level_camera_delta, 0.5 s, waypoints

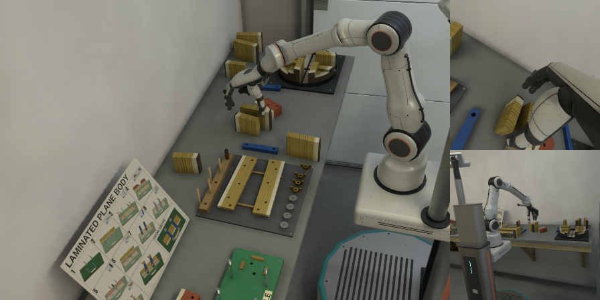R -28 1180 1509, 0 100 1, -88 -1 47, 114, tips 21 -1 177, 34 134 178, 9 134 178, -14 57 94, -31 55 84. Base. Camera 2164, -6 68 73, 100 9 0

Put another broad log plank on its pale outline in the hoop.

R500541499499500499500t500500500i500500500m500500500r500500500l500500500 B500500500
